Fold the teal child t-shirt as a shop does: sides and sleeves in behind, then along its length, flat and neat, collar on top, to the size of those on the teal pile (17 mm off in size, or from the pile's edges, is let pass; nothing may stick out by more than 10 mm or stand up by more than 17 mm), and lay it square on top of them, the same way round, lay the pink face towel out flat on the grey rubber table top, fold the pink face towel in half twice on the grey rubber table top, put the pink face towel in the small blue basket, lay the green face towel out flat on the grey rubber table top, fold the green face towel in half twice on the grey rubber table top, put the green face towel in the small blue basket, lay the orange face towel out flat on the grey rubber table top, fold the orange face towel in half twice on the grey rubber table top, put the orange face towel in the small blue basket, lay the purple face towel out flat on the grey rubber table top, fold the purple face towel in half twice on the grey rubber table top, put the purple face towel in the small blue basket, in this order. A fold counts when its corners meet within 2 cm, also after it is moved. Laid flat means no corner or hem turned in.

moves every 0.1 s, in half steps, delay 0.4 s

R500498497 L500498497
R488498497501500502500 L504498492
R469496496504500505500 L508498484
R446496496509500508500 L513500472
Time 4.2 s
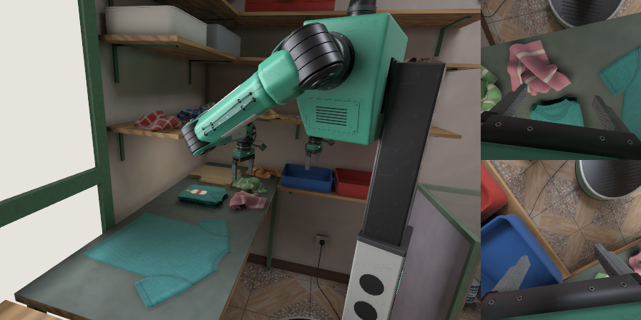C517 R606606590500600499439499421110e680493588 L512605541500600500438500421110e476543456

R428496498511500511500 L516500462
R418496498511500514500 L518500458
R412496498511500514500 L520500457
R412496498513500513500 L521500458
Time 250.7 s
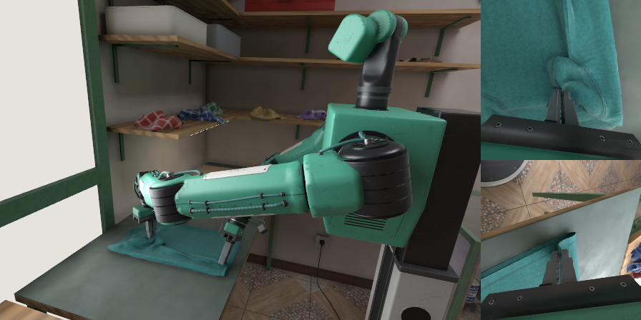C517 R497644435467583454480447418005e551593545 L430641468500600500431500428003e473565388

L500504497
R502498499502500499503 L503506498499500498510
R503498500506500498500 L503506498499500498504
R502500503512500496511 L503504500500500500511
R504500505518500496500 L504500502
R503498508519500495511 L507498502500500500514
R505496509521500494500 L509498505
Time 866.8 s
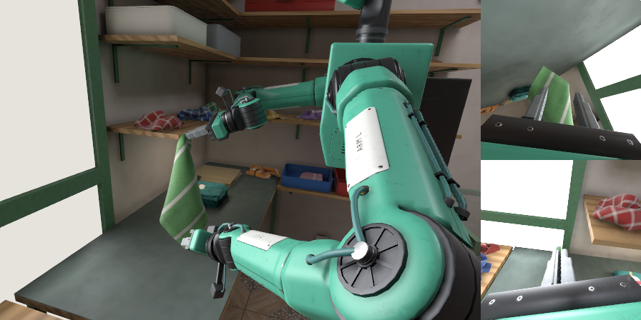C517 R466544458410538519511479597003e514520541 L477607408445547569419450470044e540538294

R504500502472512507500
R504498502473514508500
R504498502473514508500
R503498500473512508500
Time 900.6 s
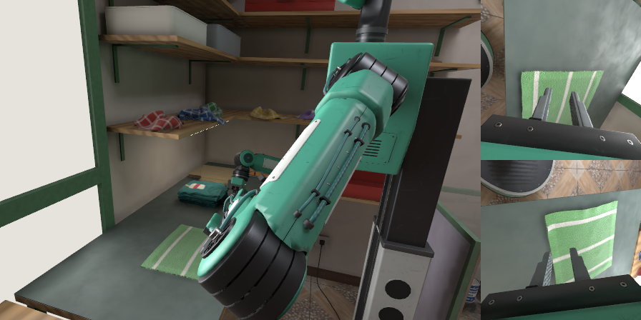C517 R503623487484587453485451414031e602596535 L486623419455586523415451520031e511551317

R468496507512470506500 L467496510496500488500
R466496506511470504500 L469496512496502488500
R466498506511470504500 L467498513497502490500
R466498506512470506500 L464500513497502490500
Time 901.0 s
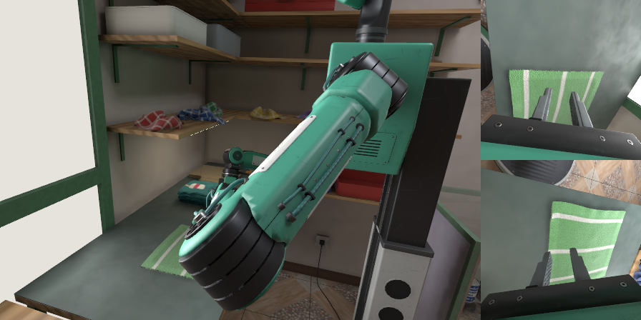C517 R497623487491590458505458409031e588594539 L479623421462590521412458522031e505549320

R465498507512470506500 L464500513497502490500
R465498507511470504500 L464498513496500488500
R465500507509468505500 L464500513496500488500
R465502507506468505500 L464502513496502488500
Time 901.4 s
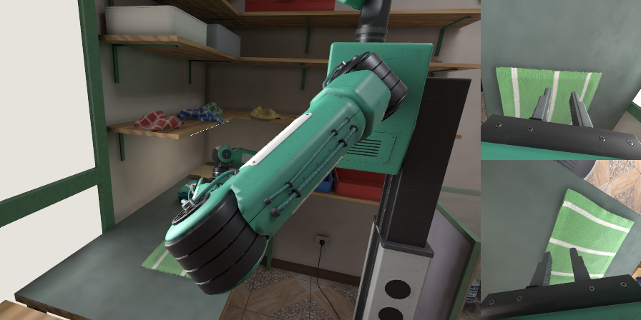C517 R489623489496594465528467410031e576590541 L472623423470594519409466524031e500548324

R465504507505468504500 L464504513496502485500
R464506505505468504500 L464508513496502485500
R462510507505468504500 L463512514496502488500
R462512509504468505500 L460514514496502488500
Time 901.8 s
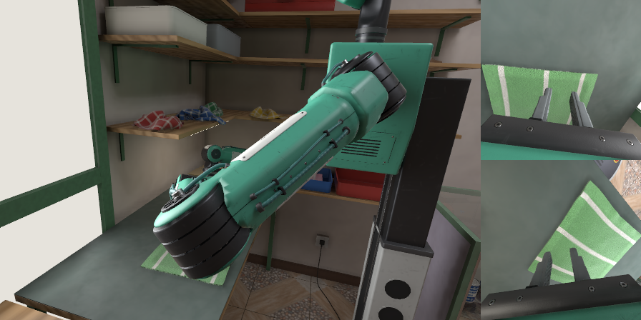C517 R481623490500596473550476417031e565585542 L463623426479596516406475525031e495547329

R462516507504468505500 L460514514495500486500
R459518506505468506500 L463518514495500486500
R461518508506468505500 L460520514497502487500e477504551
R461520508505468504500 L460522514497502487500
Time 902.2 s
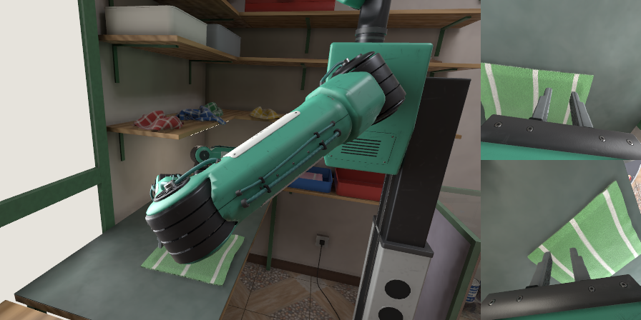C517 R471625491505597478572481433031e555580542 L453626429491599513405488528031e490548337

R459522509505468504500 L460522514495502486500
R459522506504468505500 L460522514495502486500
R468516507504474505500 L466516511495500491500
R481512505502484503500 L479512509498500494500
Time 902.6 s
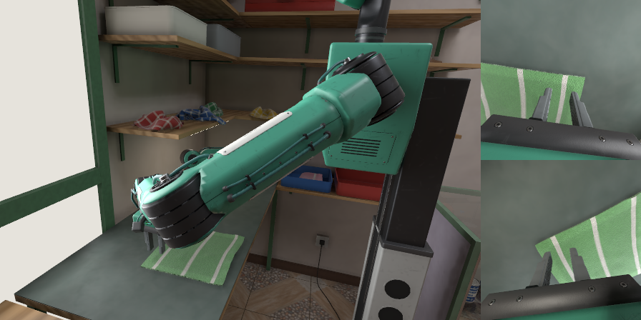C517 R462630493506598483587486452031e546575539 L444630432502599510404499529031e486549346

R492504503502492503500 L492504503
hold
hold
hold
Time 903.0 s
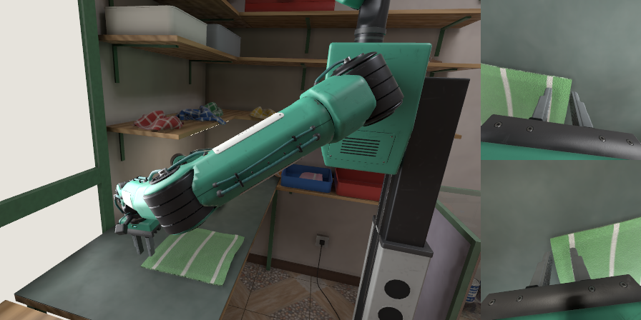C517 R453635494507599487595489471031e538570534 L435635435512599507405509529031e482551359

R502508499500502500500 L501506502498498501500
R502516499499504498500 L501512502498496501500
R500524497497506500500 L502520499500494500500
R500530500498508501500 L502526499500492500500
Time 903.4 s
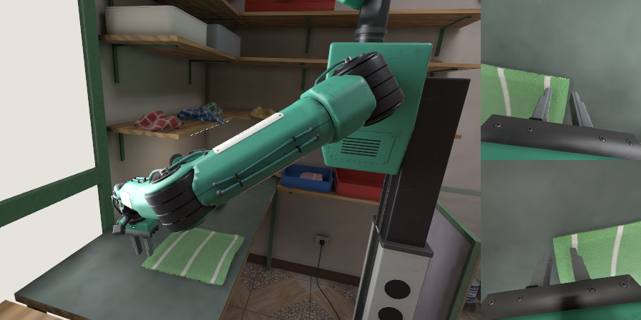C517 R453635494506599488596491473031e537569533 L435635435512599507405509530031e482551361

R502534499501506502500 L503530500
R503532500500504500500 L504530502500498500500
R503526500 L503522500
R503516500 L503514500
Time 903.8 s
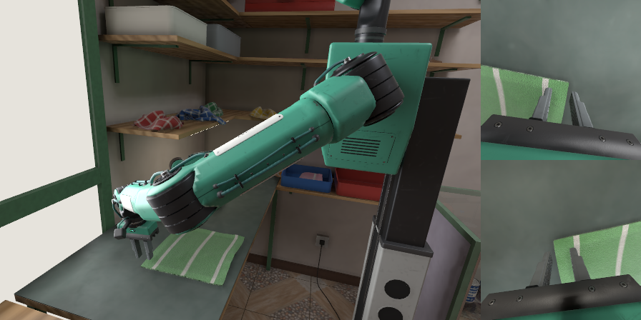C517 R452639494507599487595490471031e536569531 L435638435512599507404509527031e482552362

R504506499 L503506500
L503502500
hold
hold
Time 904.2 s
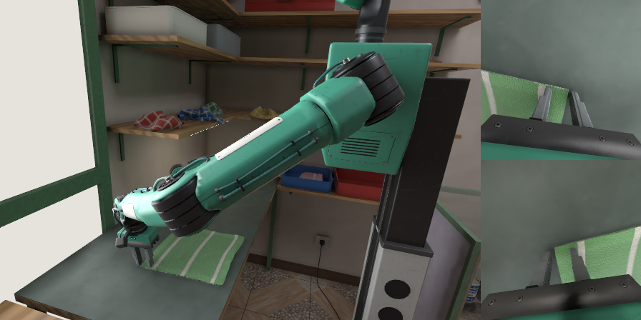C517 R452646494506599486594490468031e536570528 L435645435512599507404510524031e483555364

hold
R503502500 L503502500
R503504500 L503504500
R503506500 L503506500
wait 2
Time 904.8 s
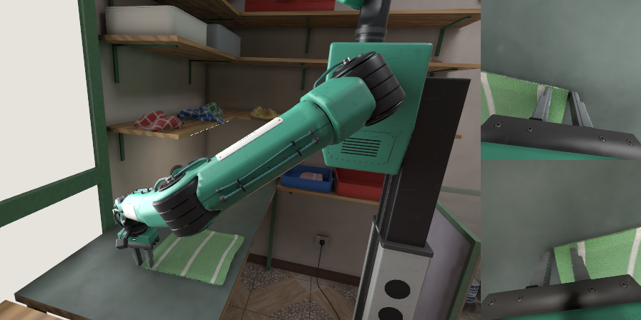C517 R452647494506599487594490468031e536571528 L434646435512599507404509525031e484556365

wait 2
R504506499499500498496 L506506501499500498496
R506506498 L507506499499500496500
R509506498499500496493 L510506500498500494493
R510506497498500494493 L513506497498500494500
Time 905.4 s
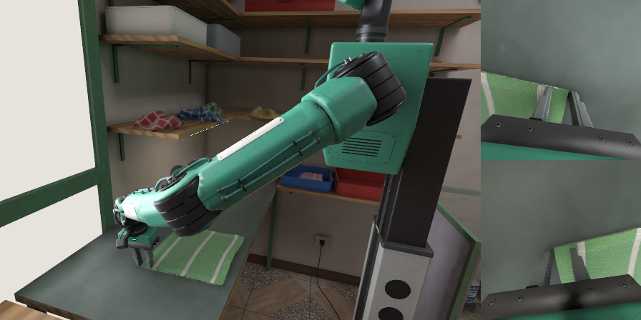C517 R452647494506599487594490468031e536571528 L434646435511599507403509524031e484556365

R513506497497500492493 L516506498499500493493
R515506496495500491493 L518506496500500490500
R516504495496500488493 L518504496497500487493
R516504495495500486500 L518504496496500485500
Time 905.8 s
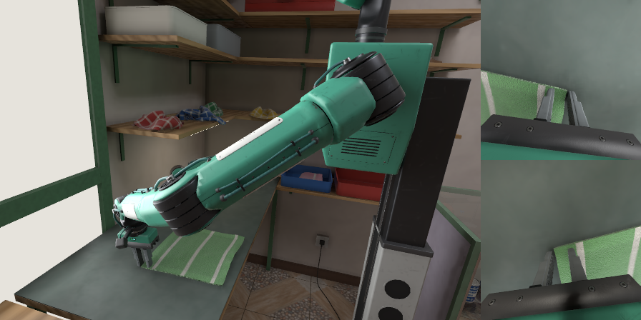C517 R452647494507599487594489467021e536570528 L435646435513599506404511524023e483556366

R516506495496500488495 L516504498496500488496
R515504496497500492500 L516504498497500490500
R515504496498500494497 L513504497498500494497
L513506497
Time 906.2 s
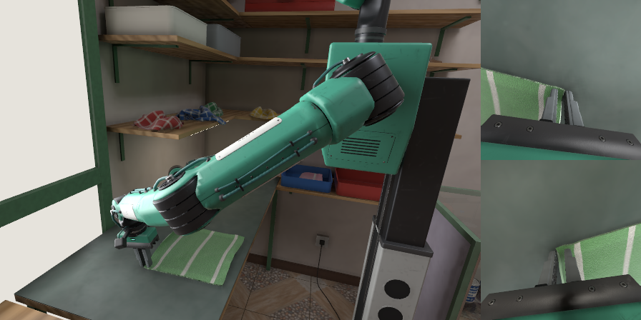C517 R453647493513598484593483468013e534569526 L436646435519598506404517524012e483556367

R509504498499500498497
hold
L509504498502500499497
R509504498499500498504
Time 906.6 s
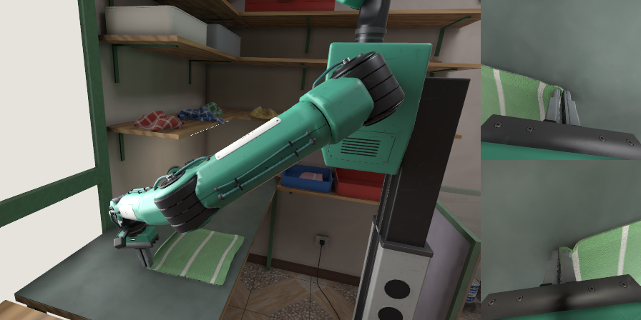C517 R455647493517597483592478468003e533569525 L437645434523597504405522524005e483556369

L505506496
hold
hold
L504506495497500500504
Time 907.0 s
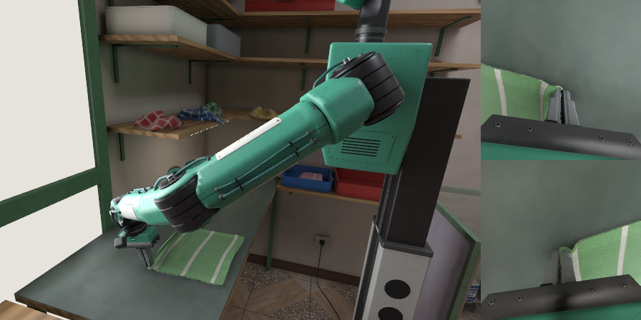C517 R455647493517597483592478468003e533569525 L438645435524597505405522524003e483556369

hold
L505508496
L505506496
hold
R504502499502500503500 L504504495501498504500
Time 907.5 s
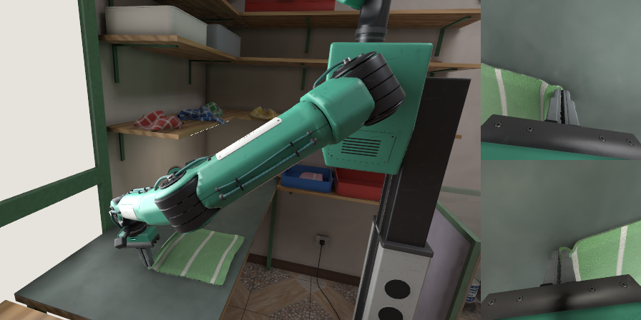C517 R455647493517597482592478468003e533569525 L438645435524597504406522524003e483556369

R503496500505500509500 L504498495503498510500
R504484499506500518500 L505486496505500519500
R507472499508502524500 L508474494507500525500
R512462499509502528500 L511464494508498529500
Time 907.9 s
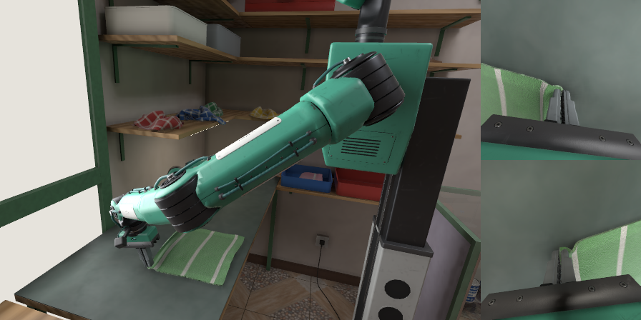C517 R455647493517597483592478468003e533569525 L438645435524597504405522524003e483556369

R515456496511502530500 L513456497509498531500
R522450496511502530500 L523448497509498531500
R531444494511500530500 L534442494508498529500
R542442492509500528500 L542440492507498528500
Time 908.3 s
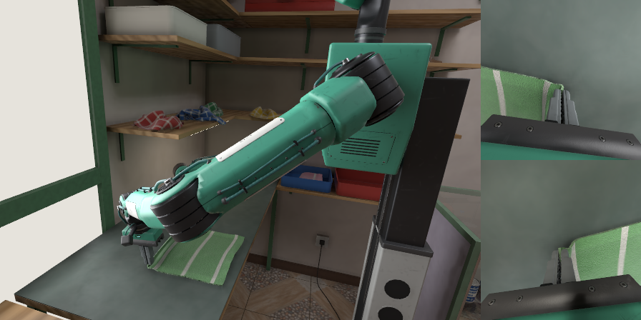C517 R456644492506599487594490467003e540573531 L438643434511599507403509524002e484555360

R550446489509502528500 L548446490508500527500
R554454488510502525500 L554454488508500527500
R559462487510502525500 L560462486507498528500
R560470486508502527500 L565470485507498528500e531500458
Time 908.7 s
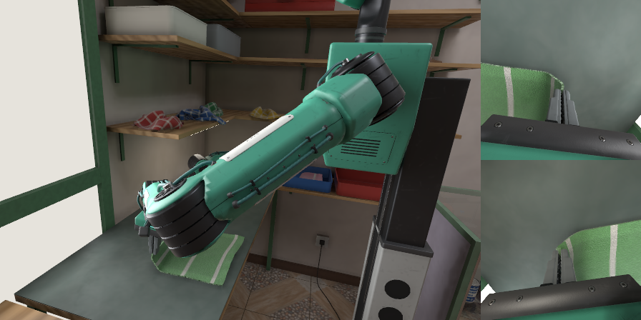C517 R461631491480598496593518466003e551577541 L444630433485598514404483522002e488551345

R565478485508502527500 L567476486507498528500e532504463
R567486486510502525500 L567484486508498527500
R567494486511502527500 L567492486508498527500
R566502484511500527500 L567500486507498528500
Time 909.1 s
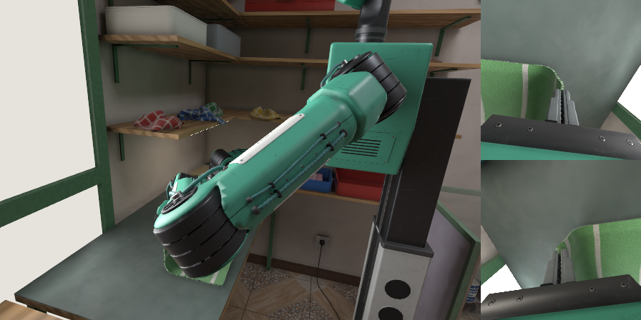C517 R472623489463593502587535467003e562580549 L454622430468593519409464520002e494549332

R566508484508500527500 L569508487507498528500
R565516485508502527500 L566516487507498528500
R561526488509502528500 L563524486508498529500
R559536487508500524500 L560534486507500525500
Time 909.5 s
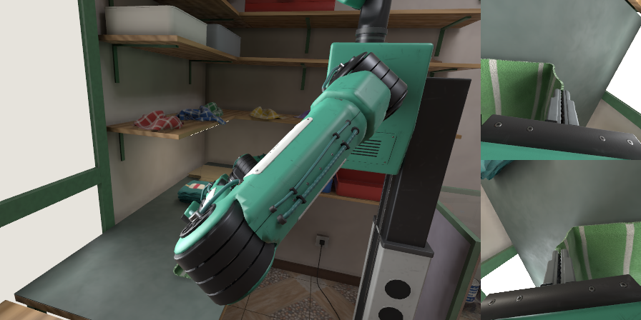C517 R488619485443582510576557469003e575584552 L471618426447582524419443515002e503551324

R554544488504500515500e545508496 L557544489504502515500e534526499
R544544491503500508500 L544544491
R529538495 L529536495500500503500
R518524496500500500500 L518524496
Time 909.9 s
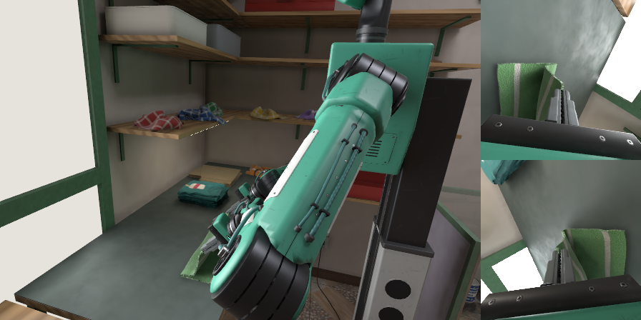C517 R500623482430570515565571472003e590588552 L483622424433569526431429511002e514559320

R509510498
hold
hold
hold
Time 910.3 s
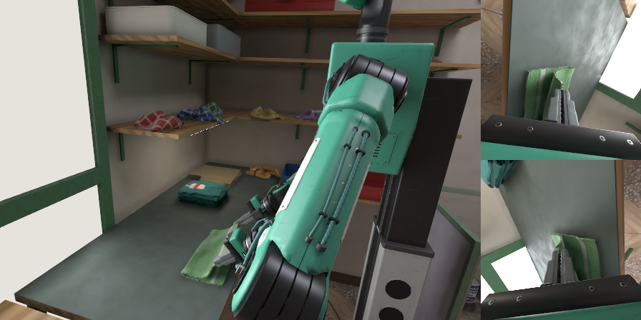C517 R509633480425564516559576474003e598589551 L493632421428564528436424510002e520564320

hold
R506504498 L507504499
R510510497 L514512499
R515516496501498502500 L519518498501502502500
R518522496 L519522498
R518526496 L516526498
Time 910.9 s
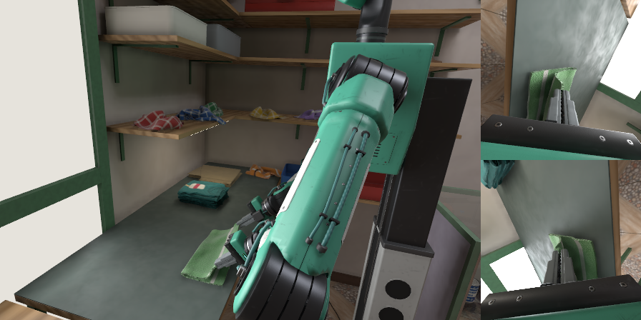C517 R510633480425564516559576473003e598589551 L493632421428564528436424510002e521564320

R515526496498498501500 L516526498
R512522499 L512520499
R509514498500500500500 L507514499
R504506499 L504508499
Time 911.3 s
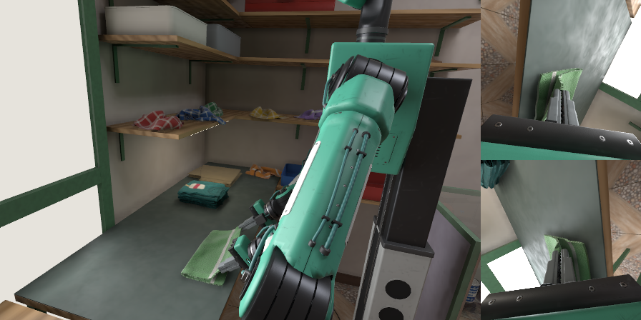C517 R512636479425564516559576474003e600590550 L496635421428564529436424510002e523566321

hold
L503498500
hold
hold
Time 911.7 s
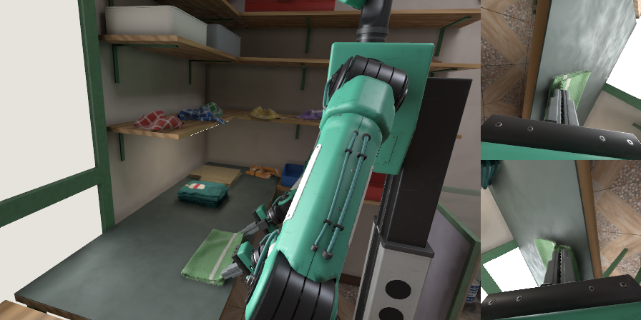C517 R515642478424564515559576474003e602590549 L498641420428563529436424510002e524568322

R506498501 L504498499
R510498500500500500511 L506498498499500498512
R512498499 L508498497
R513496497500500500503 L510496497498500501512
R521496494 L519496495
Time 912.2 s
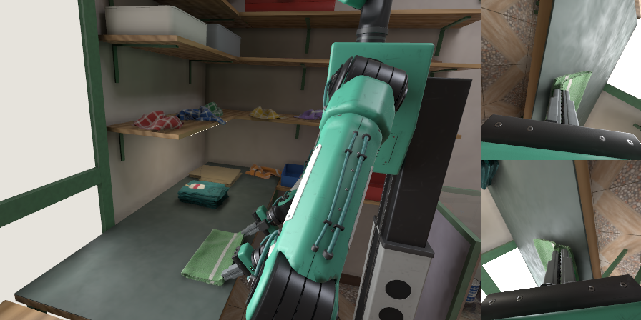C517 R515642478425564515559576474003e602590549 L499641420428564529436424510002e525568322

R529496492e508500501 L525496493500500500503e502498496
R529494492499500498500 L525494493500500497500
R524490494499500496505 L521488494499500496500
R516480495498500491500 L516478495497502492500
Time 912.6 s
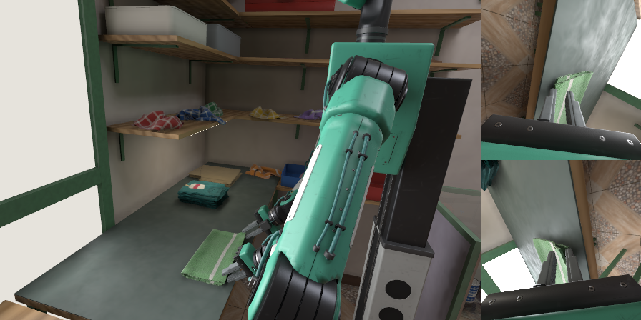C517 R517642478425564515560576474017e603590549 L500641420429564528436424511016e525568321

R512468496497498490500 L512468499497502490503
R507468499497498492500 L507468499498500491500
R504474502498500494500 L504476499498500494500
R503486500 L503486500
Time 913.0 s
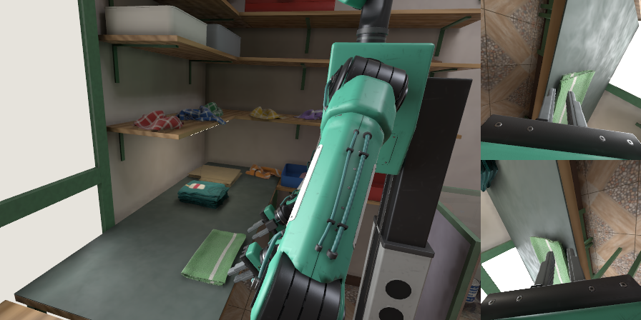C517 R523640476426566515562574474022e606590550 L505639418430566528434426511019e526567320

R502494499
hold
hold
Re482494509
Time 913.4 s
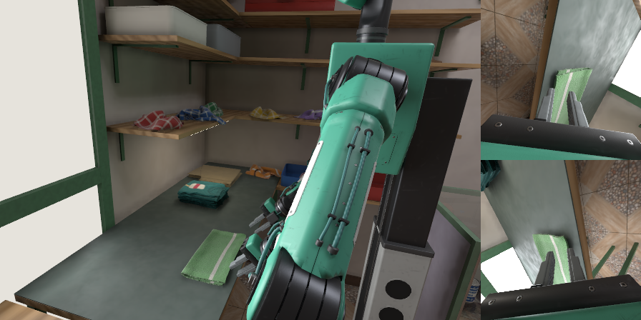C517 R524634476430570513566570473022e605589551 L506634418434570527430430513022e524564318

Re453486521
Re437482526
Re433480524
R500498500e430476521
Re429474517
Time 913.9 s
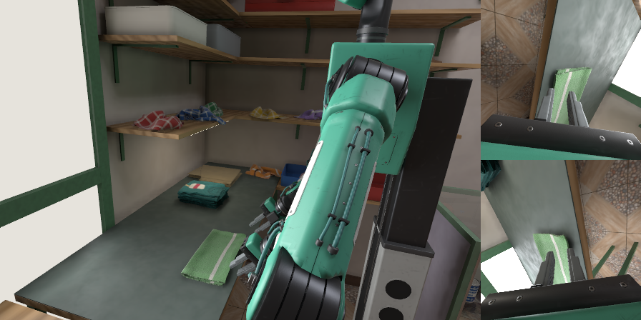C517 R524634476430571513566570473022e604589552 L506633418435571527430430513022e524564318

Re430474514
Re429472510
Re429470507
R501498502e442476504
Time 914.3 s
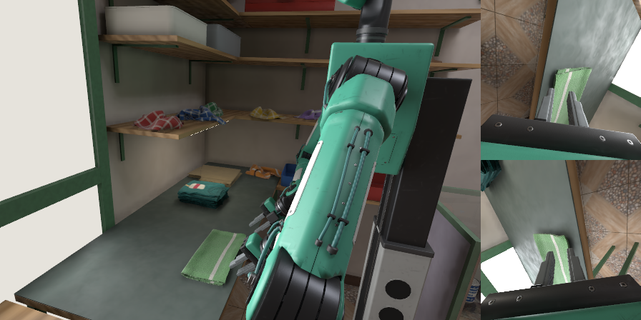C517 R524634476430570513566570473022e590585557 L506633418435571527430430513022e524564318

Re470488501
hold
hold
hold
